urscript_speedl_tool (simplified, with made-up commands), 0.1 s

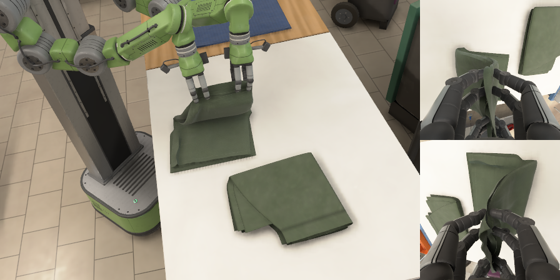R -142 880 950, 13 96 -24, -17 26 95, 2, tips 18 -11 144, 18 7 142, -18 8 143, -18 -10 144. L -12 881 976, -4 96 -26, 17 -25 -95, 1, tips 18 10 144, 18 -7 143, -18 -7 143, -18 9 143. Base. Camera 1064, -10 75 65, 99 13 0

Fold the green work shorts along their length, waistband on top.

right: speedl(in_tool([0.000, 0.012, -0.009, 0.03, -0.01, 0.00]), a=5)
right: rq_move(255)
right: set_thumb([0.000, 0.000, 0.000])
right: set_index([0.000, 0.000, 0.000])
right: set_middle([0.000, 0.000, 0.000])
right: set_ring([0.000, 0.000, 0.000])
left: speedl(in_tool([-0.001, -0.012, -0.009, -0.03, 0.01, 0.00]), a=5)
left: rq_move(255)
left: set_thumb([0.000, 0.000, 0.000])
left: set_index([0.000, 0.000, 0.000])
left: set_middle([0.000, 0.000, 0.000])
left: set_ring([0.000, 0.000, 0.000])
set_base([-0.008, 0.006, 0.00])
